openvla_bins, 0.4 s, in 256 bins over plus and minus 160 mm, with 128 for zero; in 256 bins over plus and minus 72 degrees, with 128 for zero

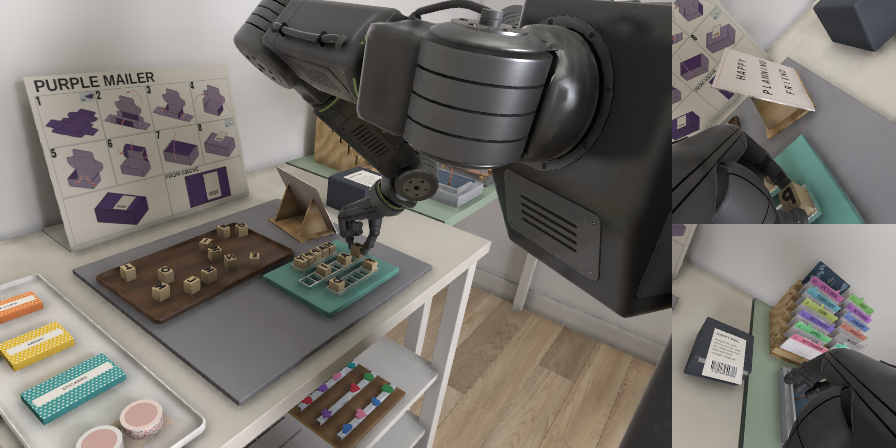R 232 -196 976, -9 90 43, -37 -43 82, 81, tips 13 -10 103, 18 89 104, 3 90 105, -11 90 102, -24 88 86. L 40 41 913, -11 90 43, 78 34 -53, 8, tips 12 -25 104, 13 -52 105, 5 -38 53, -9 -36 47, -18 -35 43. Base. Camera 1275, 9 -90 -43

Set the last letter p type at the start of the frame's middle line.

128 128 128 128 128 128 255 128 128 128 128 128 128 128 128 128 128 128 128 128 128 128 128 130 129 128 128 128 0 128 128 128 128 128 128 128 128 128 128 128 128 128 128 128 128 128 128
